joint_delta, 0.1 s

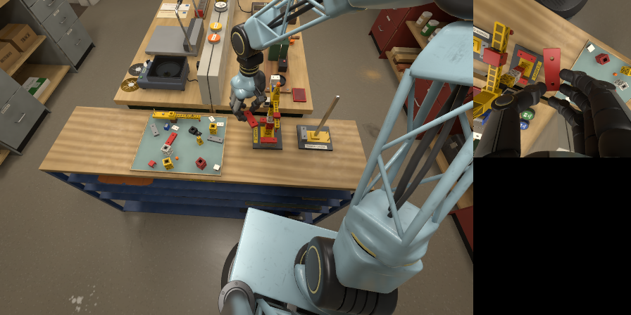R joints -7 23 34 112 -18 50 -75, 537 332 1108, 1 -1 -100, -58 82 -1, 23, tips 0 -22 175, 30 22 178, 0 23 178, -30 2 175. Torso joints 567. Base. Camera 3 221 1701, 47 13 -87, 28 -96 0

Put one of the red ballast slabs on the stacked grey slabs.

R544465500477531552467485t500512495i500493498m500489497r500500500
